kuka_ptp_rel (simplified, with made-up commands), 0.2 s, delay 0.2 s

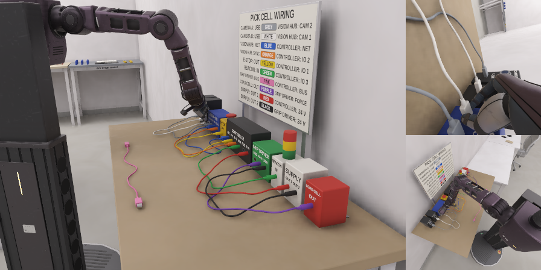R joints -3 91 -73 79 -96 -34 149, 270 -585 47, 28 -50 -82, 88 48 1, 3, tips 15 29 104, 13 52 105, 6 38 53, -8 36 47, -18 35 43. Torso joints 802. Base. Camera -1088 -790 417, 94 15 -30, 15 -99 -2

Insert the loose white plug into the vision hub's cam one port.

PTP_REL {A1 0.00, A2 0.05, A3 -0.01, A4 0.12, A5 0.14, A6 -0.01, A7 -0.16}
GRIP(8.4)
SET_thumb({thumb_x 0.4, thumb_y -8.4, thumb_z 1.7})
SET_index({index_x -0.8, index_y 8.8, index_z 1.6})
